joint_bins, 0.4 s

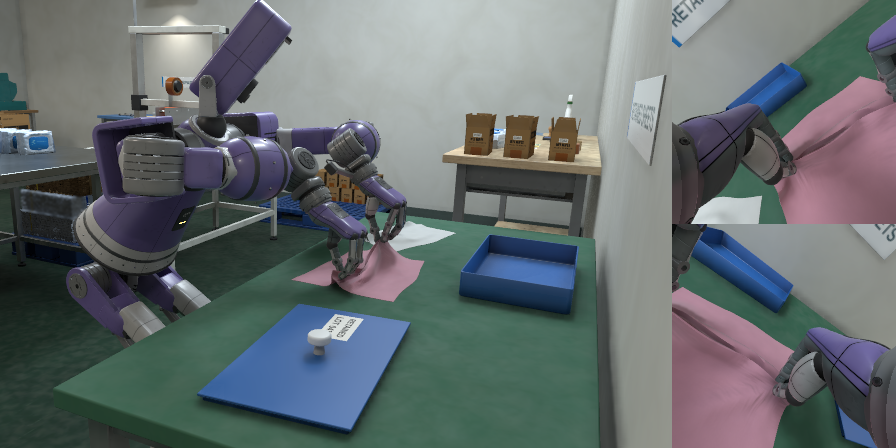R joints 137 51 -101 122 53 -77 83, 552 -150 33, 5 -1 -100, 99 -8 5, 0, tips 15 31 124, 18 44 123, 4 44 124, -12 47 122. L joints -48 147 89 112 56 -81 78, 567 36 57, 5 0 -100, -100 8 -5, 0, tips 16 -27 124, 19 -42 123, 5 -42 123, -12 -47 122. Torso joints 251. Base. Camera 934 -1128 386, -38 89 -24, 92 39 3

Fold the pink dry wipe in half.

146 128 127 127 144 125 123 0 128 128 128 128 128 128 128 128 128 128 128 128 130 128 130 129 130 126 127 0 128 128 128 128 128 128 128 128 128 128 128 128 124 128 128 128
